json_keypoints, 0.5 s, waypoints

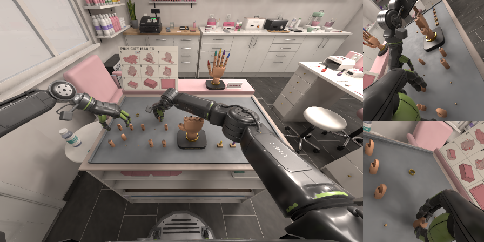R 613 119 44, 0 0 -100, 77 63 0, 12, tips 15 32 124, 24 58 125, 6 60 125, -10 43 56, -22 42 51. L 480 287 126, 0 0 -100, -33 94 0, 64, tips 15 -7 124, 23 -87 126, 6 -86 125, -10 -40 66, -22 -39 59. Base. Head -1 46. Camera 104 2 543, 70 -1 -72, -2 -100 0
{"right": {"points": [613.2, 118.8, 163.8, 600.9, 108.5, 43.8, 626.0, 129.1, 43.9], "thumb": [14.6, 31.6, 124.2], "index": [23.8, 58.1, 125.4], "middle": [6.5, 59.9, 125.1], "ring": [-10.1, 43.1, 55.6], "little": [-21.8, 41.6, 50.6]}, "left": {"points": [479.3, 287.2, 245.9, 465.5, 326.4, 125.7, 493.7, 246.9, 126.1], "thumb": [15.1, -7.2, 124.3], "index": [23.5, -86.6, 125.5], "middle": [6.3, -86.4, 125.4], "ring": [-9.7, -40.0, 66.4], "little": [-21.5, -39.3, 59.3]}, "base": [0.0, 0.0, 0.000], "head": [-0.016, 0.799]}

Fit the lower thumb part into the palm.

{"right": {"points": [613.4, 118.6, 164.1, 605.9, 112.2, 44.1, 621.4, 124.9, 44.2], "thumb": [15.7, 46.0, 120.0], "index": [22.4, 51.4, 123.2], "middle": [5.7, 51.2, 122.0], "ring": [-10.6, 42.6, 56.0], "little": [-21.1, 40.8, 51.2]}, "left": {"points": [487.4, 294.8, 210.5, 499.2, 334.5, 90.2, 476.5, 253.1, 90.8], "thumb": [15.2, -6.8, 124.3], "index": [23.5, -86.8, 125.5], "ring": [-9.7, -40.0, 66.5], "little": [-21.4, -39.3, 59.2]}, "base": [0.1, -0.1, 0.000], "head": [-0.019, 0.799]}
